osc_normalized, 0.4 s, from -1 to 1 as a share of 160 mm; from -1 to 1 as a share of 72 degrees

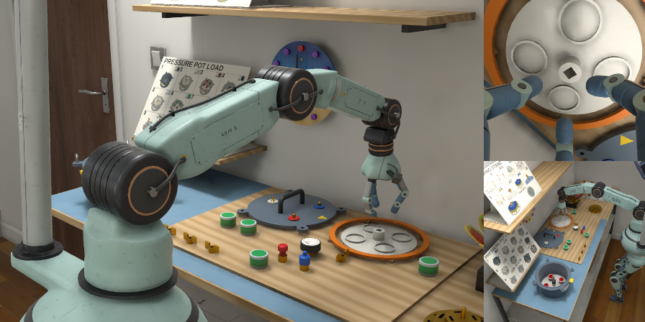R 712 -62 102, 11 -1 -99, -41 91 -6, 46, tips 0 -31 147, 27 16 146, -27 16 146. Base. Camera -561 -757 658, 70 65 -29, 68 -74 0

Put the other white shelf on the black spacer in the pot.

[0.004, 0.006, -0.285, 0.000, 0.000, 0.007, 0.34, 0.000, 0.000, 0.000, 0.000, 0.000, 0.000, 0.000, 0.000, 0.000, 0.000, 0.000, 0.000]
